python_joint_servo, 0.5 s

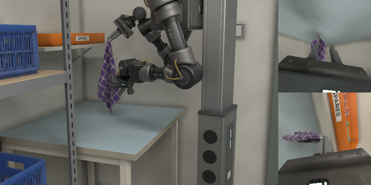R joints 21 1 -34 134 18 -100 97, 508 -57 1208, 71 35 -62, 63 9 77, 2. L joints -24 -7 -6 120 -24 -54 -17, 378 85 944, 62 -39 -68, 62 78 12, 36. Torso joints 945. Base. Camera -532 1389 1236, 50 -85 -18, -86 -51 -1
right.servo_j([0.362, 0.018, -0.599, 2.339, 0.313, -1.739, 1.692])
right.gripper.move(0.002)
left.servo_j([-0.417, -0.123, -0.110, 2.103, -0.420, -0.934, -0.292])
left.gripper.move(0.036)
torso.move(0.945)
base.move(0.000, 0.000, 0.000)

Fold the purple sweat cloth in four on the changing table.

right.servo_j([0.368, 0.021, -0.603, 2.337, 0.328, -1.743, 1.286])
right.gripper.move(0.001)
